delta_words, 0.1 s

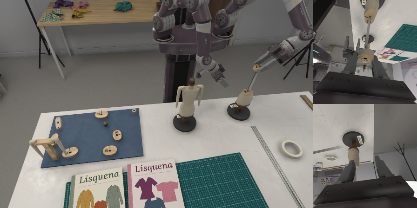R 396 761 890, 66 74 7, -11 1 99, 59. L 528 613 835, -67 74 -9, 12 0 -99, 43. Base. Camera 975, 1 73 68, 100 -1 0

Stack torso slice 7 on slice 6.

R left 20 down 4 tipaway 1 cw 1 open 6 L left 1 down 3 away 2 tipaway 0 close 10 B500500500
